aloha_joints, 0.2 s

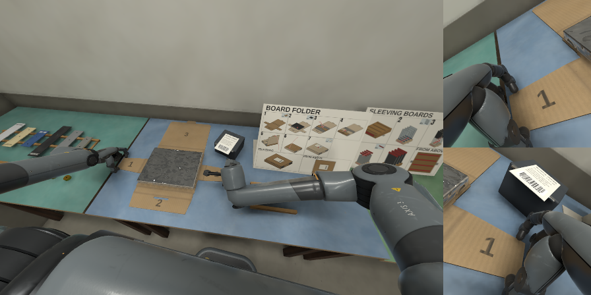R joints 63 32 -99 109 19 -74 119, 466 65 803, -1 13 -99, 100 -6 -2, 36, tips 17 11 111, 27 84 111, 6 44 75, -13 40 66. L joints -23 93 -18 96 93 -13 11, 424 587 803, 2 -14 -99, -98 -20 1, 36, tips 17 -11 111, 27 -83 112, 6 -44 75, -13 -40 67. Torso joints 667. Base. Head 12 50. Camera 125 16 1418, 63 13 -77, 21 -98 0
[-0.403, 1.625, -0.306, 1.673, 1.618, -0.232, 0.194, 0.38, 0.017, -0.011, 0.111, 0.027, -0.083, 0.112, 0.006, -0.044, 0.075, -0.013, -0.040, 0.067, 1.101, 0.551, -1.735, 1.909, 0.328, -1.287, 2.069, 0.38, 0.017, 0.011, 0.111, 0.027, 0.084, 0.111, 0.006, 0.044, 0.075, -0.013, 0.040, 0.066, 0.667, 0.000, 0.000, 0.000, 0.210, 0.874]

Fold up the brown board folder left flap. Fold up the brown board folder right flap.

[-0.396, 1.616, -0.307, 1.667, 1.621, -0.237, 0.184, 0.21, 0.018, -0.028, 0.111, 0.026, -0.064, 0.110, 0.006, -0.044, 0.072, -0.013, -0.040, 0.064, 1.101, 0.549, -1.735, 1.904, 0.329, -1.286, 2.069, 0.22, 0.018, 0.028, 0.111, 0.025, 0.065, 0.109, 0.006, 0.044, 0.072, -0.013, 0.040, 0.063, 0.667, 0.000, 0.000, 0.000, 0.208, 0.873]
